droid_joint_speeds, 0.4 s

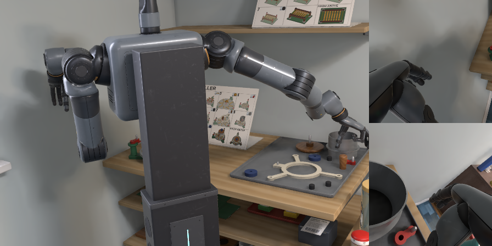R joints -41 55 19 72 30 -57 95, 85 -821 891, 1 0 -100, -43 -90 -1, 96, tips 17 -13 122, 29 106 123, 6 107 124, -13 40 67. L joints 8 -2 1 144 -3 -114 -1, 434 259 1148, 0 0 -100, -100 0 0, 96, tips 17 13 122, 29 -106 123, 6 -107 125, -18 -107 121. Torso joints 797. Base. Camera -1263 365 1530, 91 -31 -29, -35 -94 -7

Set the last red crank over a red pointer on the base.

[0.13, -0.04, -0.09, -0.17, -0.06, 0.09, -0.01, 0.30, 0.000, 0.052, 0.005, -0.004, -0.047, 0.003, 0.000, -0.039, 0.001, 0.000, 0.000, 0.000, 0.00, 0.00, -0.01, 0.00, -0.01, 0.00, 0.00, 0.00, 0.000, 0.000, 0.000, 0.000, 0.000, 0.000, 0.000, 0.000, 0.000, 0.000, 0.000, 0.000, 0.000, 0.000, 0.000, 0.000]
